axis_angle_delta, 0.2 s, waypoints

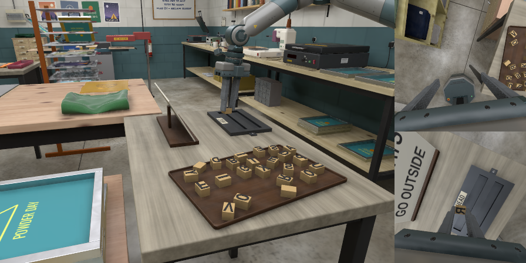R 308 -803 71, 10 -3 -99, -99 12 -10, 31. L 565 -98 219, 0 0 -100, 0 -100 0, 128. Base. Camera 1047 -86 361, -59 -72 -35, -77 64 -1

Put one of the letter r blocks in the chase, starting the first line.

right position: -4.4 -5.9 -0.7; rotation: 0.05 -0.08 -1.00 10.5; gripper: 0.0
left position: 0.0 0.0 0.0; rotation: 0.65 -0.76 -0.06 0.1
base: 0.0 0.0 0.0
